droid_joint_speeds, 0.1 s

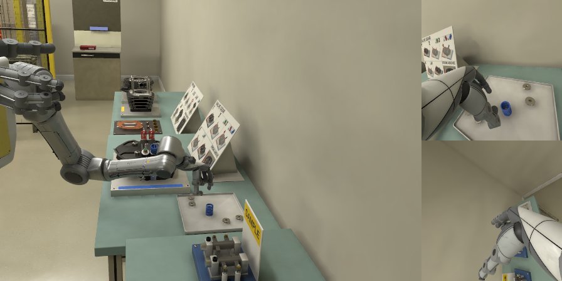R joints 75 70 -19 135 -119 91 -12, 529 -142 673, 67 74 -5, 66 -63 -40, 104, tips 9 -10 133, 25 112 135, 7 113 135, -11 113 131. L joints -6 28 15 106 -3 -76 76, 468 633 90, 31 -1 -95, -20 -98 -5, 20, tips 16 -25 122, 17 -76 123, 7 -47 80, -11 -43 71. Torso joints 830. Base. Camera 989 -608 790, -36 87 -35, 92 40 5

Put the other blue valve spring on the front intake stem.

[0.00, 0.00, 0.00, 0.00, 0.00, 0.00, 0.00, 0.00, 0.000, 0.000, 0.000, 0.000, 0.000, 0.000, 0.000, 0.000, 0.000, 0.000, 0.000, 0.000, 0.07, -0.08, -0.06, -0.30, -0.05, 0.27, 0.06, 0.80, 0.000, 0.000, 0.000, 0.000, 0.000, 0.000, 0.000, 0.000, 0.000, 0.000, 0.000, 0.000, 0.000, 0.000, 0.000, 0.00]
